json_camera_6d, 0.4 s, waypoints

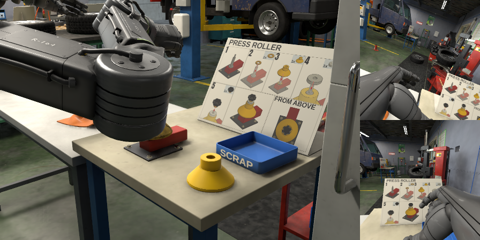R -33 -157 896, 1 42 91, 92 -37 16, 39, tips 13 4 105, 13 75 105, 5 36 62, -8 34 56, -18 33 50. L -312 -330 1145, 84 53 -11, -33 33 -88, 81, tips 13 10 103, 18 -89 104, 3 -89 105, -11 -90 102, -24 -88 86. Base. Camera 427, -1 -95 -32
{"right": {"position": [-0.033, -0.157, 0.896], "rotation": [-0.400, -0.831, 0.388, 0.917, -0.365, 0.163], "gripper": 0.039, "thumb": [0.013, 0.004, 0.105], "index": [0.013, 0.075, 0.105], "middle": [0.005, 0.036, 0.062], "ring": [-0.008, 0.034, 0.056], "little": [-0.018, 0.033, 0.050]}, "left": {"position": [-0.312, -0.330, 1.145], "rotation": [0.429, -0.781, -0.455, -0.329, 0.334, -0.883], "gripper": 0.081, "thumb": [0.013, 0.010, 0.103], "index": [0.018, -0.089, 0.104], "middle": [0.003, -0.089, 0.105], "ring": [-0.011, -0.090, 0.102], "little": [-0.024, -0.088, 0.086]}, "base": [0.000, 0.000, 0.000]}

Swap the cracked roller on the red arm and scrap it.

{"right": {"position": [-0.058, -0.143, 0.953], "rotation": [-0.738, -0.524, 0.426, 0.675, -0.567, 0.472], "gripper": 0.039, "thumb": [0.013, 0.004, 0.104], "index": [0.013, 0.075, 0.105], "middle": [0.005, 0.036, 0.062], "ring": [-0.009, 0.033, 0.055], "little": [-0.017, 0.033, 0.050]}, "left": {"position": [-0.312, -0.330, 1.145], "rotation": [0.427, -0.781, -0.456, -0.330, 0.335, -0.882], "gripper": 0.081, "thumb": [0.013, 0.010, 0.103], "index": [0.018, -0.089, 0.104], "middle": [0.003, -0.089, 0.105], "ring": [-0.011, -0.090, 0.102], "little": [-0.024, -0.088, 0.086]}, "base": [0.000, 0.000, 0.000]}
